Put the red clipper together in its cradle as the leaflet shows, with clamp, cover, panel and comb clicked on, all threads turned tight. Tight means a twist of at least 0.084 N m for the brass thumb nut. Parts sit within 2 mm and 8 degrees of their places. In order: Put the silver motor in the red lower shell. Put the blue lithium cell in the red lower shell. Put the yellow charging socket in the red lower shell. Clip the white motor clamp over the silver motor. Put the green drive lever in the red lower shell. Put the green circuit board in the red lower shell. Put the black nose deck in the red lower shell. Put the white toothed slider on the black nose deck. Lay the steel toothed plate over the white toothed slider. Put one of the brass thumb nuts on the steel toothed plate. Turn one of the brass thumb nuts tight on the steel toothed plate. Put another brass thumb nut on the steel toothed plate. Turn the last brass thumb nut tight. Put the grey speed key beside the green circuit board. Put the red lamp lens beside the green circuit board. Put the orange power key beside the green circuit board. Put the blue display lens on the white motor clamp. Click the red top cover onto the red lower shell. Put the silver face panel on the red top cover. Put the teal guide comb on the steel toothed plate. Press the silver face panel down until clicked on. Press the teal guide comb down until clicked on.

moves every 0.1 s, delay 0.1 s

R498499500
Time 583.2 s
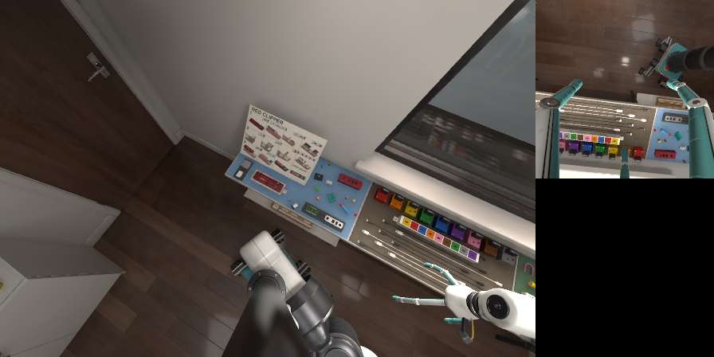C567 R625703232500600500439500579175t500404700i583548700m417548700e606647147 E552569

B499501503
B497503512
B493507524
B489510536
B486513546
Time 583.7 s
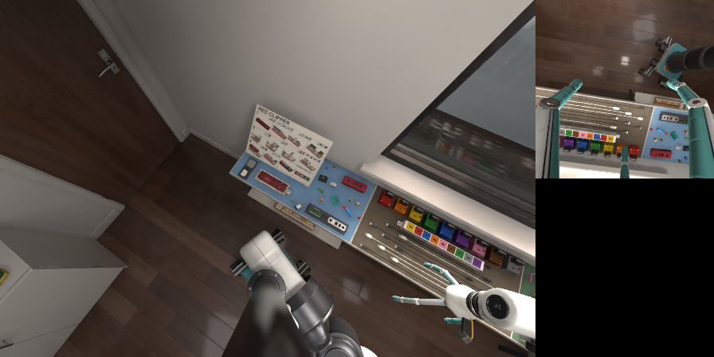C567 R624704233500600500439500579175t500404700i583548700m417548700e605646149 E552569

B484516555
B482518563
B480518569
B478519573
B477520576
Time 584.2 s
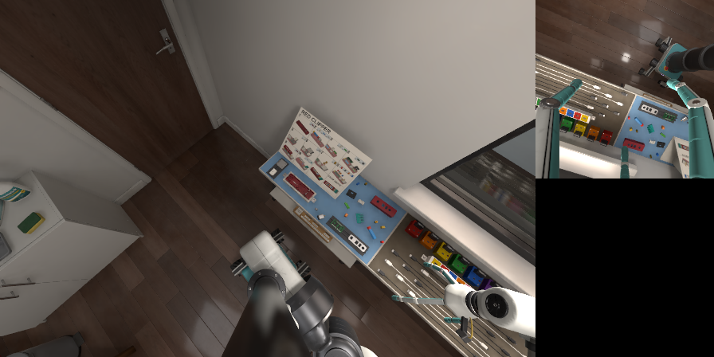C567 R624703232500600500439500579175t500404700i583548700m417548700e606646148 E552569

B477520576
B477520575
B478519572
B480518566
B483516559
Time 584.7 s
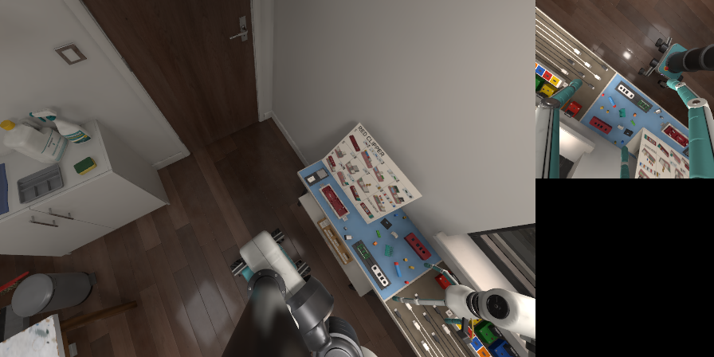C567 R625703232500600500439500579175t500404700i583548700m417548700e605647144 E552569

B486513550
B488511541
B491508530
B495505518
hold
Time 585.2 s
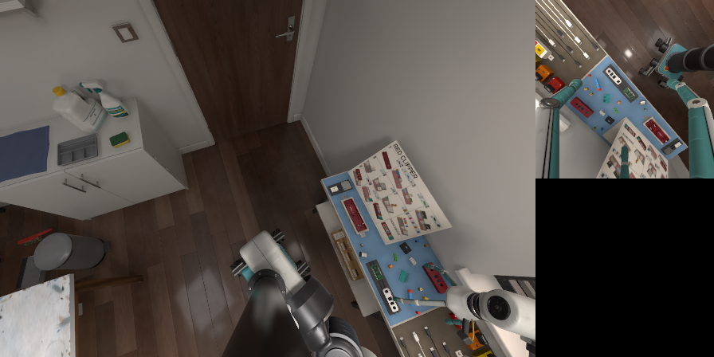C567 R626703231500600500439500579175t500404700i583548700m417548700e607647146 E552569

hold
hold
hold
hold
hold
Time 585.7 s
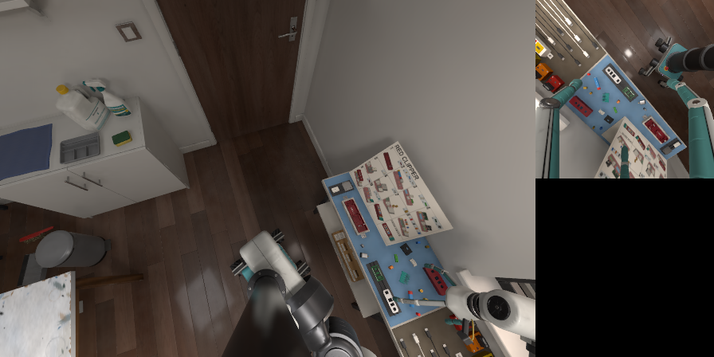C567 R625704232500600500439500579175t500404700i583548700m417548700e606647147 E552569

R498501501
R498506500e498512498
R498514500e499522498
R498522500e500533499
R499528501e500539499
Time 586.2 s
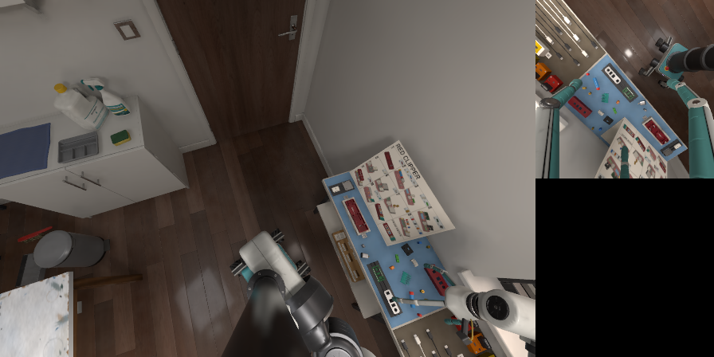C567 R624703231500600500439500579175t500404700i583548700m417548700e606647147 E552569

R499534500e499540498
R499535500e499538497
R499533500e498535497
R498530501500500500500e499533498
R498528501e499532498
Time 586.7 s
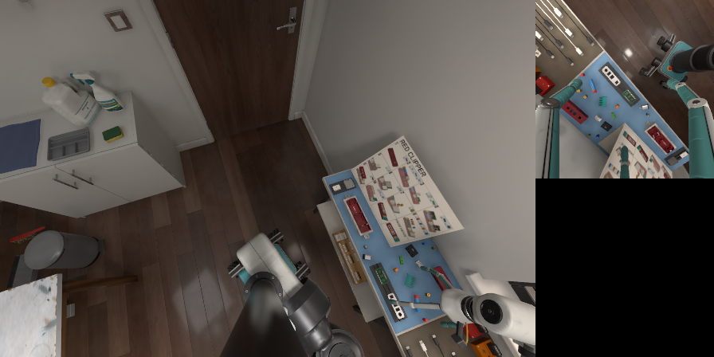C567 R621705229500600500439500579175t500404700i583548700m417548700e603651144 E552569

R498527501e499532498
R498527500e499532498
R498527500e499531498
R499524500e499530498
R499518500e499527499
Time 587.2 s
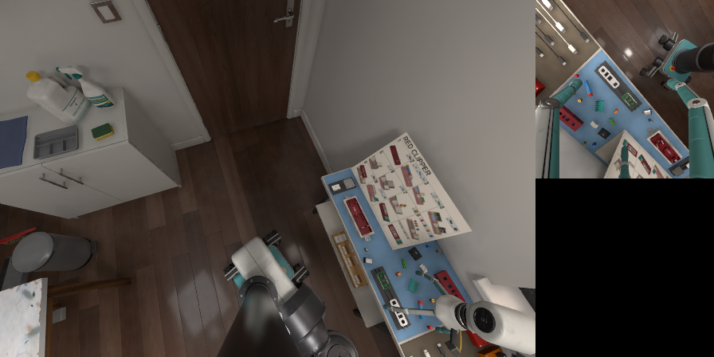C567 R616705224500600500439500579175t500404700i583548700m417548700e598652140 E552569

Re498520498
R498503500
hold
hold
hold
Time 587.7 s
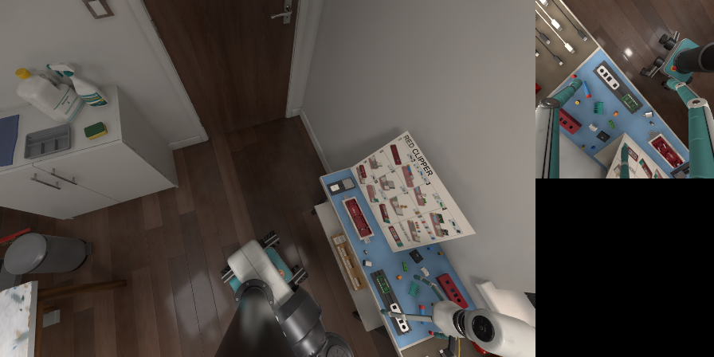C567 R613703222500600500439500579175t500404700i583548700m417548700e597654139 E552569

hold
E490499
R498499501 E468496
E438493
E406489
E379486
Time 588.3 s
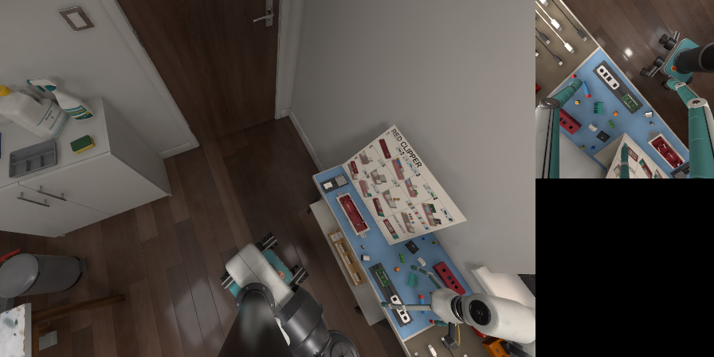C566 R615704241500600500427500568175t500404700i583548700m417548700e612654156 E543568

E359484
E350483
E351483
E363484
E385487
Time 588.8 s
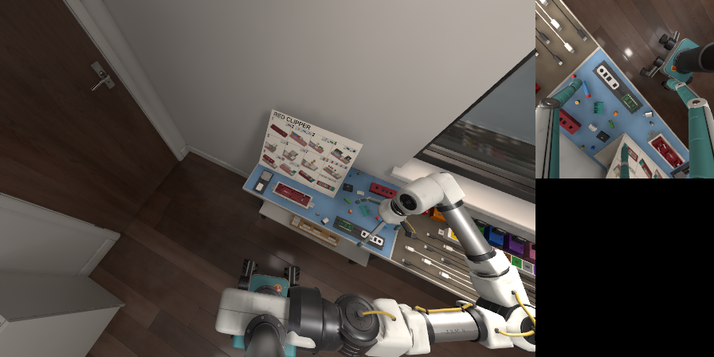C562 R582704322500600500400500499175t500404700i583548700m417548700e638655258 E499563

E416490
E450494
hold
hold
hold
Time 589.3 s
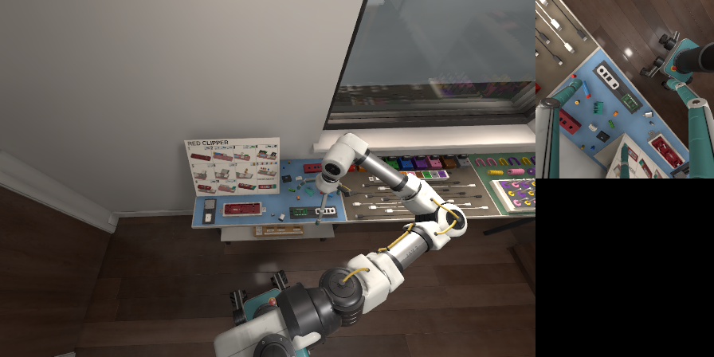C559 R546705347500600500407500463175t500404700i583548700m417548700e622655308 E478560

hold
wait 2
R477502498t500503500i498499500m502499500
R455505497t500508500i493496500m507496500
R437507497t500512500i490494500m510494500
R433507497t500511500i490494500m510494500e452520552
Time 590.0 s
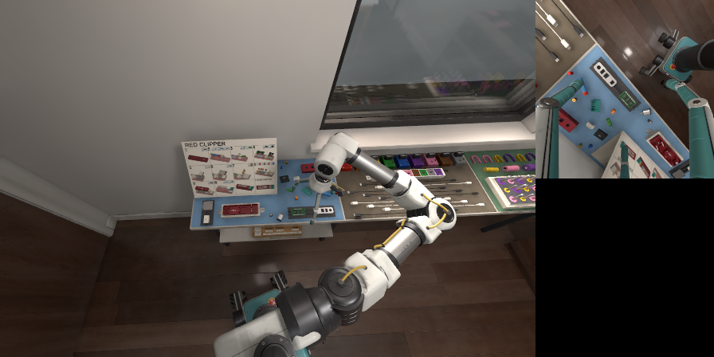C559 R537706347500600500407500462168t500410700i578545700m422545700e613661320 E478560

R433507496t500511500i491495500m509495500e451506547
R433507495501500500500t500511500i490495500m510495500e452493542
R433507496t500511500i491495500m509495500e450489539
R433507496t500511500i491495500m509495500e450487535
R434507496t500511500i491494500m509494500e445491532
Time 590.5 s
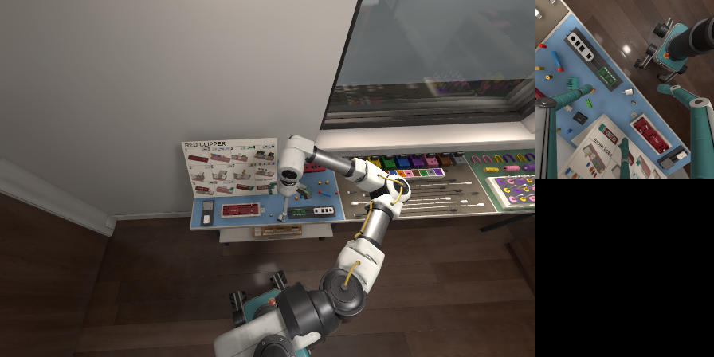C559 R508710346501600500407501462132t500428700i563536700m437536700e590661340 E478560

R438507496t500511500i491494500m509494500e446497527
R456505497t500511500i490494500m510494500
Rt500511500i490495500m510495500
R494500498t500511500i490495500m510495500
R500499498t500512500i490494500m510494500
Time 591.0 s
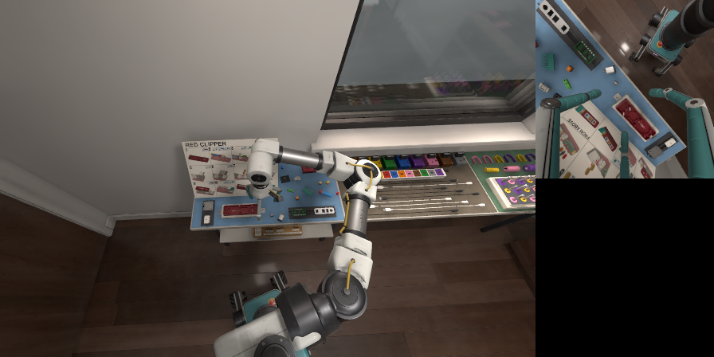C559 R490712345501600500407501462097t500446700i548528700m452528700e576659347 E478560

Rt500512500i490494500m510494500
Rt500512500i490494500m510494500
Rt500512500i490494500m510494500
Rt500512500i489494500m511494500
R499498497t500506500i490494500m510494500
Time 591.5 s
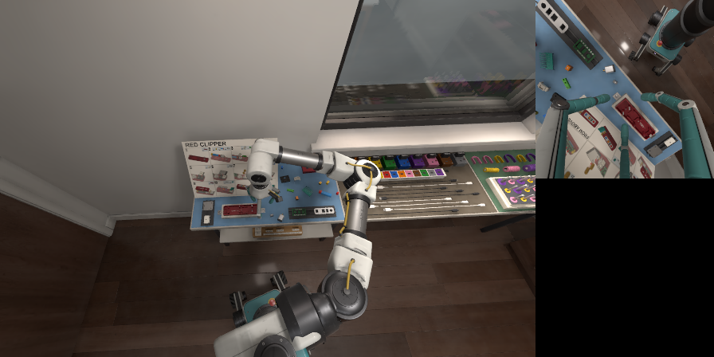C559 R490712345500600500407500462061t500465700i533519700m467519700e575659347 E478560

Rt500504500i495497500m505497500
Rt500504499i497498499m503498499
Rt500502500i499499500m501499500
hold
hold
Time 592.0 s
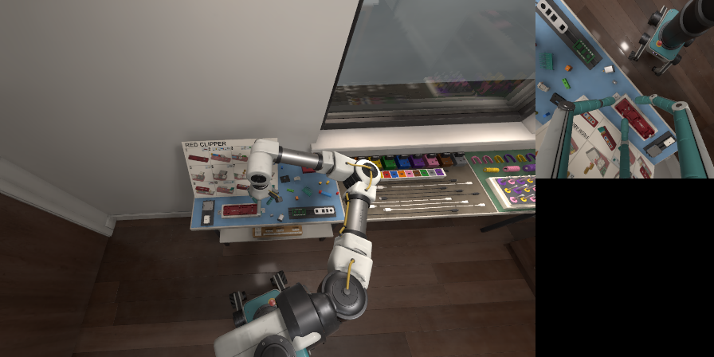C559 R489712344500600500407500462044t500472700i525514700m475514700e575659347 E478560

hold
R510507497500492500500t500501500i499500500m501500500
R521516496500482500500t500510497i487493496m513493496
R528522495500466500500t500503500i497499500m503499500
R529522495500453500500t500508498i491495497m509495497
R527521495500444500500t500498502i504502502m496502502
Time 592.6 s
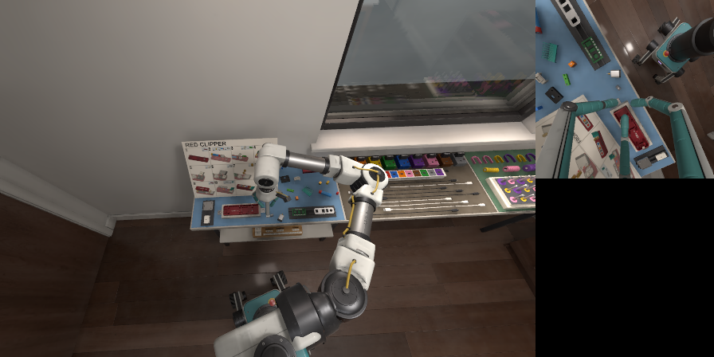C559 R496717343500600500420500440030t500478699i518511698m482511698e582661344 E478560

R526521495501441500500
R524521495501440500500t500496501e530502481
R522522495500439500500e527500482
R519524496500439500500
R516526496500441500500
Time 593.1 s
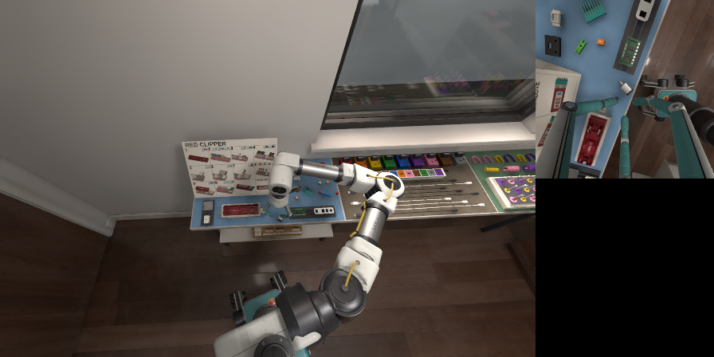C559 R507729342500600500505500400035t500476699i520512700m480512700e595664336 E478560

R510530497500448500500
R505532498500459500500
R501524498501474500500
R500513499
R499503499
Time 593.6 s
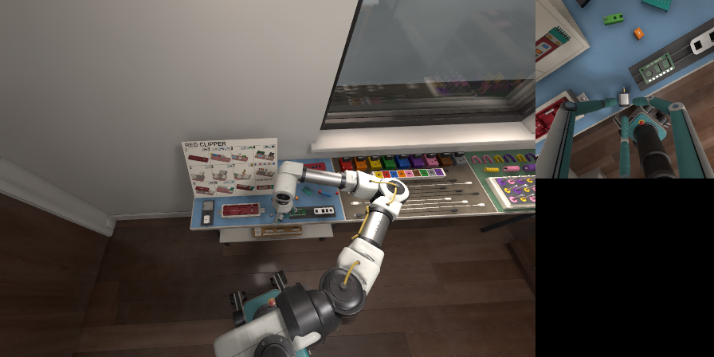C559 R510740341500600500555500417035t500476699i520512700m479512700e598667333 E478560

R499500499500499500500
hold
hold
hold
R500490495500486500500
R500481493500471500500
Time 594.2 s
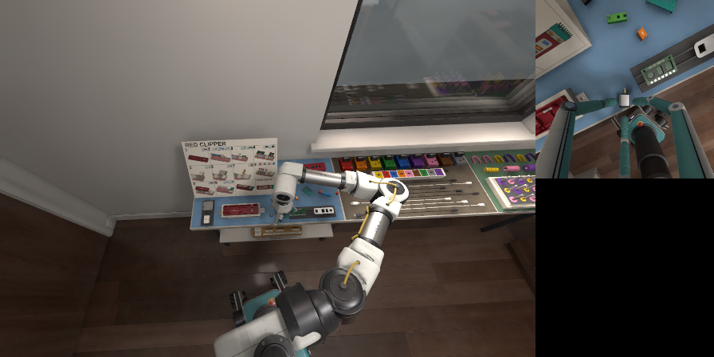C559 R510740342500600500558500418035t500476699i520512700m479512700e598667333 E478560

R500475491500460500500
R500475491500459500500
R499482493500471500500
hold
R499496497500495500500
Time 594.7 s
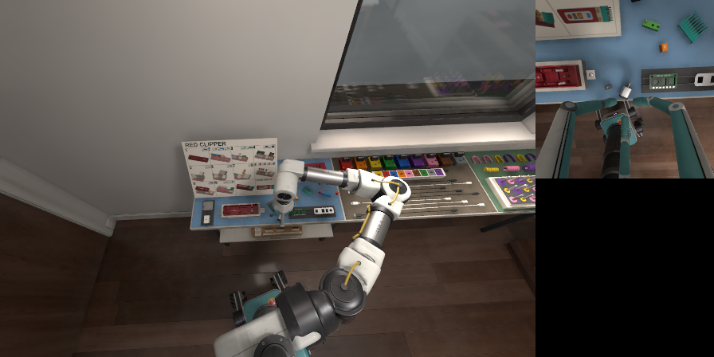C559 R510732339500600500589500455035t500476699i520512700m479512700e598664334 E478560

hold
hold
hold
R500490496500486500500e503493498
R500482493500471500500
R500476491501460500500
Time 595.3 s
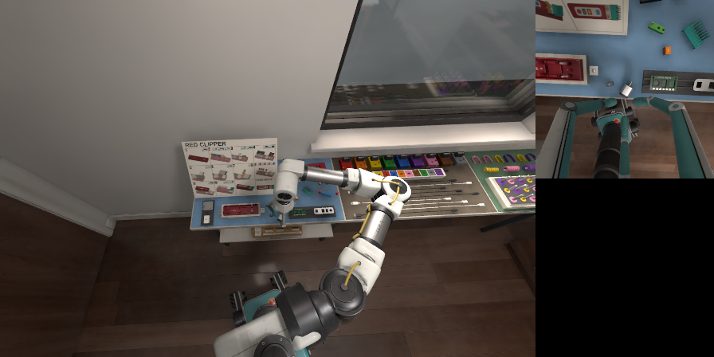C559 R510730338499600500594500465035t500476699i520512700m479512700e598663334 E478560

R500476491500460500500
R500482493500471500500
R499490496
hold
hold
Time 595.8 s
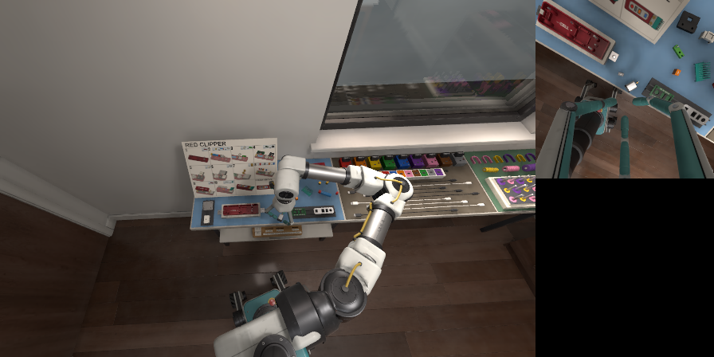C559 R510723336499600500600501508035t500476699i520512700m479512700e598661334 E478560

hold
R499510503500518500500
R499522507500536500500
R499530511500552499500
R499532511500559500500e502510496
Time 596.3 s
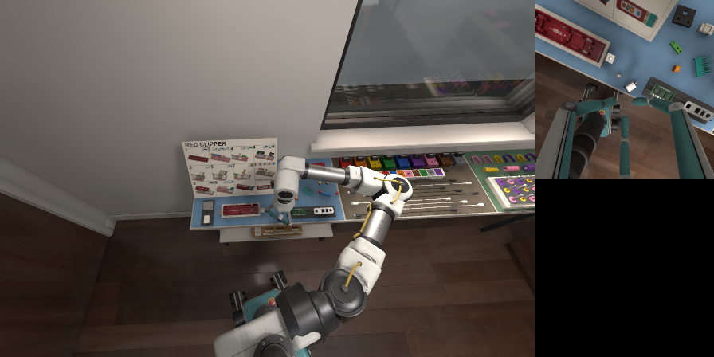C559 R510727337499600499599500483035t500476699i520512700m479512700e598663334 E478560

R498532510500560500500e504509496
R499531508501555500500
R499521506501538500500
hold
R499502500
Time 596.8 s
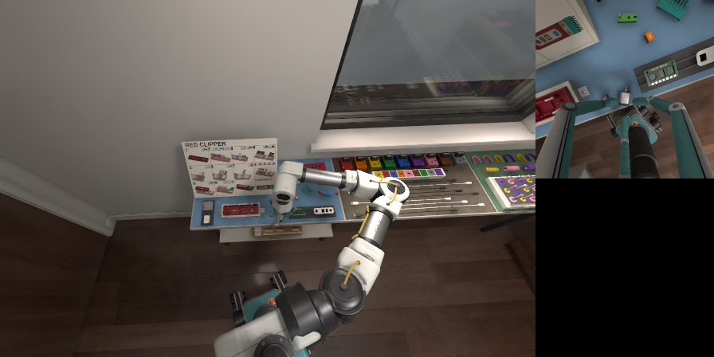C559 R510740342500600500560500420035t500476699i520512700m479512700e598667333 E478560

hold
hold
R500506499500501500500
R500512499500502499500
R500515499
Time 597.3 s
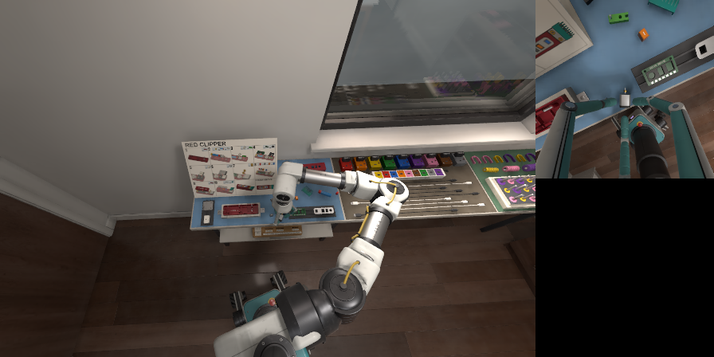C559 R510741342499600500558501419035t500476699i520512700m479512700e598667333 E478560

R500513499
R499508499500501500500
hold
hold
hold
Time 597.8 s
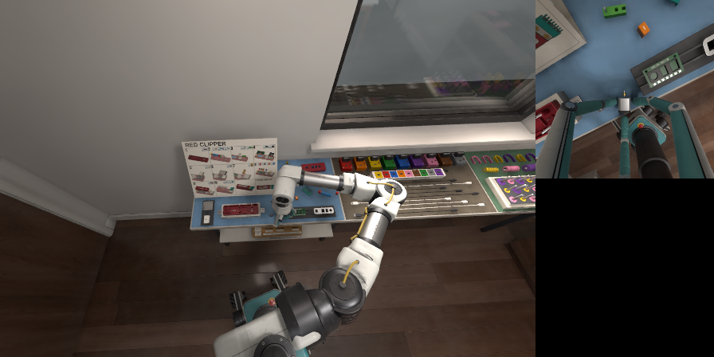C559 R510746342500600500556500417035t500476699i520512700m479512700e598669333 E478560

hold
Rt500505500i495497500m505497500
Rt500511500i491495500m509495500
Rt500503500i495497499m505497499
Rt500506498i491495497m508495497
R500498498i492494496
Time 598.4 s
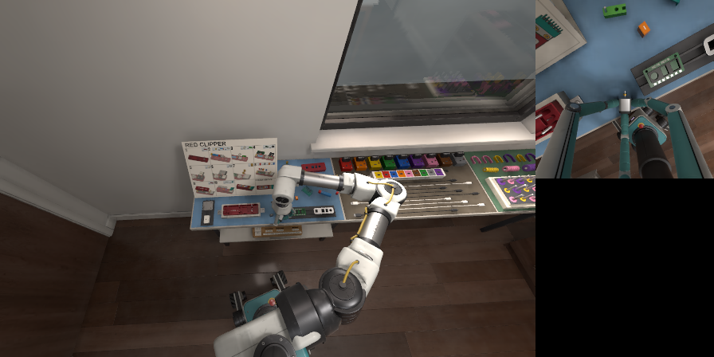C559 R510746342500600500556500417024t500480700i516510700m486508699e598669333 E478560

R500496499t500509498i491493497m508496498
R500493499t500506499i494494498m504498499
R499490499
R499488499i494493498
R499487499
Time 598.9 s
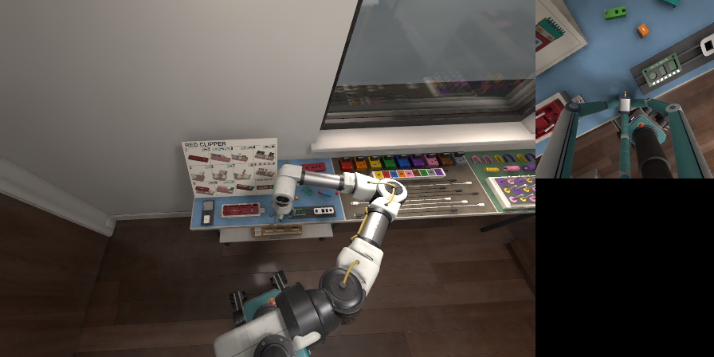C559 R510744342500600500556500417022t500481699i516510699m487507699e598669333 E478560

R500489499
hold
hold
hold
hold
R496480499500510503500
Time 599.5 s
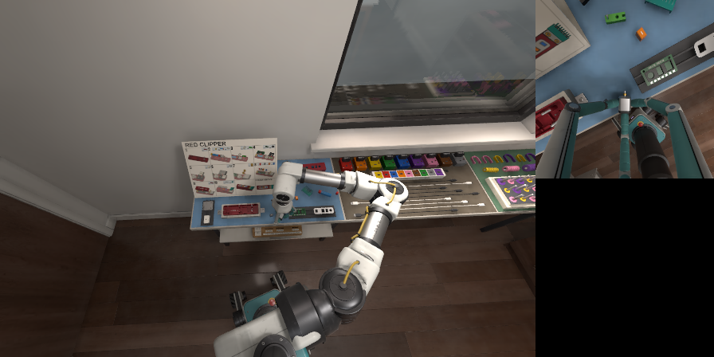C559 R510741342500600500556500417022t500481700i516510700m487507699e598668333 E478560

R491464501499521505500
R476462506498531508500
R460474510496536509500
R444487515495539510500e472505519
R436494517494540510500t500507498i493492497m504498499e463508522
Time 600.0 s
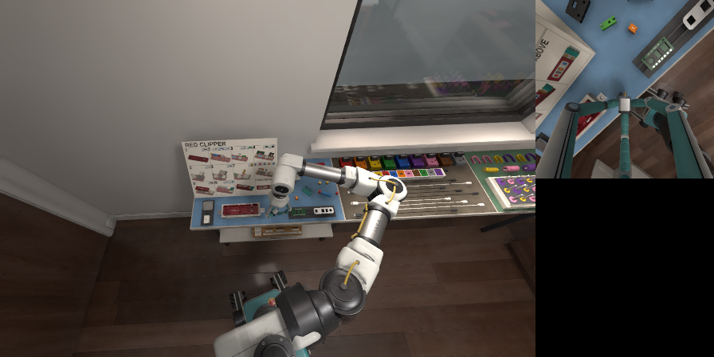C559 R500730345490600499523501403022t500481700i516510700m487507699e596666335 E478560

R433498517493541510500i492491497m505497499e461510521
R435501516492539509500t500508497i491491496m506497498
R444506513492534508500
R456512509493527507500t500508498
R472517504496517505500m504497498
